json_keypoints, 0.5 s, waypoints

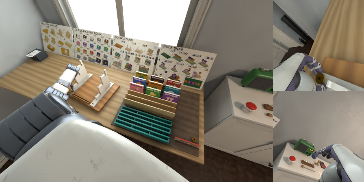R 501 -405 378, 53 0 -85, 85 0 53, 96, tips 15 -12 123, 21 106 124, 4 106 125, -13 107 122, -28 104 102. L 225 794 49, 0 0 -100, 84 -55 0, 28, tips 15 -25 124, 24 -68 125, 6 -69 125, -9 -40 65, -22 -40 58. Base. Head 37 52. Camera 109 44 750, 49 36 -79, 60 -80 0
{"right": {"points": [437.1, -404.8, 479.5, 451.6, -405.2, 347.0, 549.9, -404.9, 408.5], "thumb": [15.0, -12.1, 123.0], "index": [21.1, 105.7, 124.2], "middle": [4.0, 106.4, 125.3], "ring": [-12.5, 106.8, 121.6], "little": [-28.1, 104.4, 102.2]}, "left": {"points": [225.3, 794.3, 169.4, 244.9, 781.1, 49.3, 204.5, 807.4, 49.5], "thumb": [15.1, -25.2, 124.2], "index": [23.7, -68.1, 124.8], "middle": [6.2, -68.6, 124.8], "ring": [-9.4, -39.8, 65.3], "little": [-21.7, -39.6, 58.5]}, "base": [0.0, 0.0, 0.000], "head": [0.638, 0.914]}

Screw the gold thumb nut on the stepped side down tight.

{"right": {"points": [437.9, -404.4, 479.0, 452.2, -405.1, 346.5, 550.6, -404.6, 407.9], "thumb": [14.9, -12.0, 123.1], "index": [21.1, 105.6, 124.2], "middle": [3.9, 106.3, 125.3], "ring": [-12.6, 106.7, 121.6]}, "left": {"points": [224.9, 795.8, 168.9, 235.4, 778.7, 48.9, 213.6, 812.6, 48.9], "thumb": [15.2, -31.8, 123.0], "index": [23.7, -65.1, 124.8], "middle": [6.2, -64.6, 124.8], "ring": [-9.4, -39.9, 65.6], "little": [-20.6, -38.6, 59.4]}, "base": [-0.3, 0.8, 0.000], "head": [0.629, 0.912]}
